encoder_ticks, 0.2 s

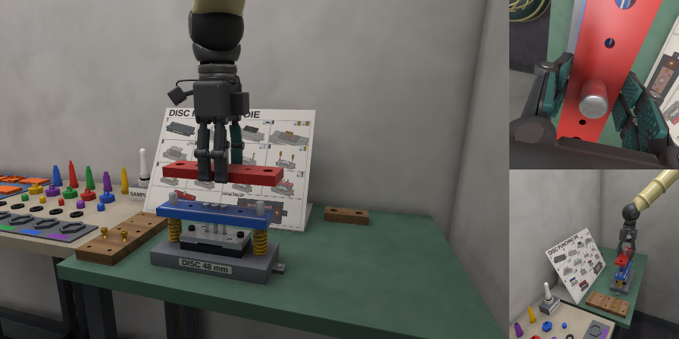R joints 168 26 2 127 -38 -46 -51, 555 -324 981, 1 -1 -100, 97 -25 1, 56. Torso joints 524. Base. Camera 21 -428 1114, 97 8 -24, 8 -100 0
3956,2343,2068,3494,1617,1526,1463,56,524,0,0,2048

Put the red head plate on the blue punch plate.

3940,2342,2080,3507,1609,1546,1457,46,524,0,0,2048
